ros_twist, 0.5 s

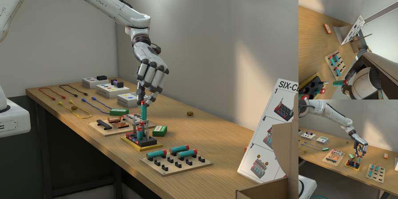R 500 -348 170, -45 -9 -89, 15 -99 3, 4, tips 21 48 176, 23 84 178, 9 63 95, -14 59 84, -31 58 77. Camera -331 -1728 567, 51 83 -24, 85 -53 -3

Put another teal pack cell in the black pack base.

twist: {linear: {x: 0.005, y: 0.155, z: -0.036}, angular: {x: -0.02, y: -0.04, z: 0.17}}
gripper: {position: 0.000}
thumb: {thumb_x: 0.000, thumb_y: 0.000, thumb_z: 0.000}
index: {index_x: 0.000, index_y: 0.000, index_z: 0.000}
middle: {middle_x: 0.000, middle_y: 0.000, middle_z: 0.000}
ring: {ring_x: 0.000, ring_y: 0.000, ring_z: 0.000}
little: {little_x: 0.000, little_y: 0.000, little_z: 0.000}
